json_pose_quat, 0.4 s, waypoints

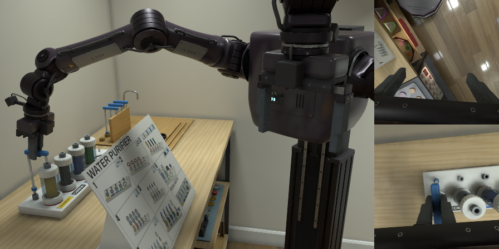R 615 -525 964, 11 -17 -98, -83 -56 0, 13. L 462 222 1178, 0 0 -100, 0 100 0, 110. Base. Camera 925 478 1363, -64 -70 -32, -73 68 -2
{"right": {"position": [0.615, -0.525, 0.964], "rotation": [0.050, 0.878, -0.467, 0.089], "gripper": 0.013}, "left": {"position": [0.462, 0.222, 1.178], "rotation": [0.001, 0.000, -1.000, 0.000], "gripper": 0.110}, "base": [0.000, 0.000, 0.000]}

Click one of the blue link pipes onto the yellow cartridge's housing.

{"right": {"position": [0.614, -0.525, 0.953], "rotation": [0.050, 0.878, -0.467, 0.090], "gripper": 0.000}}
